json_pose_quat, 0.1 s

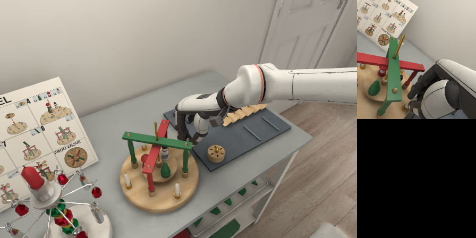R 565 130 114, 0 12 -99, 97 24 3, 0, tips 21 53 176, 34 75 179, 9 74 178, -14 59 84, -31 58 75. Base. Camera 188 417 644, 61 -40 -68, -55 -84 1
{"arm": {"position": [0.565, 0.130, 0.114], "rotation": [0.034, -0.613, -0.788, -0.047], "gripper": 0.000, "thumb": [0.021, 0.053, 0.176], "index": [0.034, 0.075, 0.179], "middle": [0.009, 0.074, 0.178], "ring": [-0.014, 0.059, 0.084], "little": [-0.031, 0.058, 0.075]}, "base": [0.000, 0.000, 0.000]}

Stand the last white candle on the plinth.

{"arm": {"position": [0.565, 0.130, 0.109], "thumb": [0.022, 0.058, 0.175], "index": [0.033, 0.070, 0.177], "middle": [0.008, 0.073, 0.177], "little": [-0.030, 0.058, 0.075]}}
